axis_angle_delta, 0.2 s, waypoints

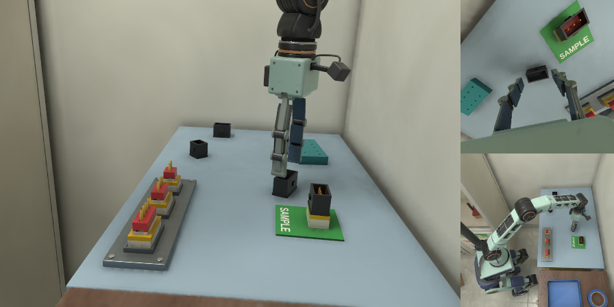R 630 51 65, 0 0 -100, -71 -70 0, 72. Base. Camera 306 -566 301, 31 90 -32, 95 -31 4

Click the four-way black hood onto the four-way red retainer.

position: -0.1 0.0 -1.5
base: 0.0 0.0 0.0
